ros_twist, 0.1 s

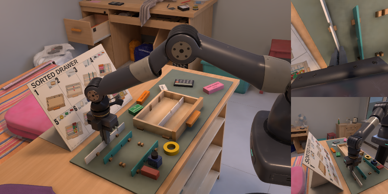R 698 54 34, 0 0 -100, -96 29 0, 3. Base. Camera 284 801 741, 26 -81 -53, -96 -26 -7

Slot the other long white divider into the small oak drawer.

twist: {linear: {x: 0.000, y: 0.000, z: 0.050}, angular: {x: 0.00, y: 0.00, z: 0.00}}
gripper: {position: 0.000}
cmd_vel: {linear: {x: 0.000, y: 0.000}, angular: {z: 0.00}}
